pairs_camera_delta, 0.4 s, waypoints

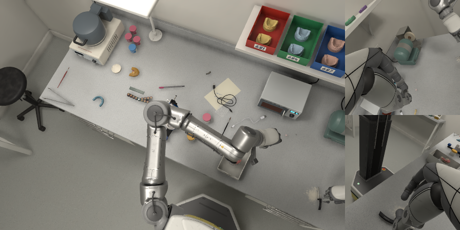R 747 409 1341, 8 54 84, -99 -7 14, 9, tips 17 33 122, 18 69 124, 7 47 80, -11 44 71. L 408 127 1220, 18 30 94, -94 33 8, 0, tips 17 -38 134, 18 -60 135, 7 -49 68, -11 -47 60. Base. Camera 1599, -12 -30 -95

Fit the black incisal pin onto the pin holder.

R: position x=-7 y=-49 z=+29 rotation rx=+3.3 ry=+4.3 rz=+0.8 grip=+1 thumb thumb_x=+0 thumb_y=+0 thumb_z=+0 index index_x=+0 index_y=+0 index_z=+0 middle middle_x=+0 middle_y=+1 middle_z=+0 ring ring_x=+0 ring_y=+0 ring_z=+0 | L: position x=+0 y=+0 z=+0 thumb thumb_x=+0 thumb_y=-10 thumb_z=-3 index index_x=+1 index_y=+9 index_z=-3 middle middle_x=+0 middle_y=+0 middle_z=+0 ring ring_x=+0 ring_y=+0 ring_z=+0 | base forward=+0 left=+0 turn_left=+0.0
